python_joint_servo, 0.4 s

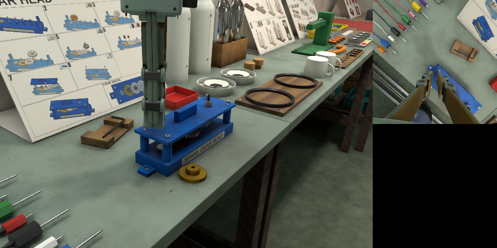R joints -26 59 88 0 32 -10, 814 385 108, 1 0 -100, 60 -80 0, 15. Torso joints 233. Base. Camera 464 774 331, 53 -73 -42, -80 -60 4
arm.servo_j([-0.458, 1.030, 1.540, -0.006, 0.567, -0.176])
arm.gripper.move(0.015)
torso.move(0.233)
base.move(0.000, 0.000, 0.000)

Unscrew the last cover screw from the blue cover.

arm.servo_j([-0.461, 1.023, 1.558, -0.003, 0.561, 0.489])
